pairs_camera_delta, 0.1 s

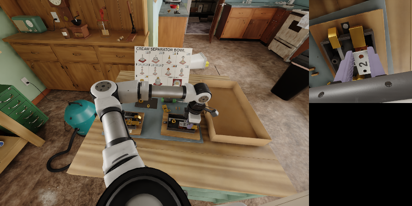R 186 112 635, 0 68 73, -14 73 -67, 27. Base. Camera 612, 0 -69 -73

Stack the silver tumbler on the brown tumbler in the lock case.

position x=+0 y=+1 z=+1 grip=-26 | base forward=+0 left=+0 turn_left=+0.0
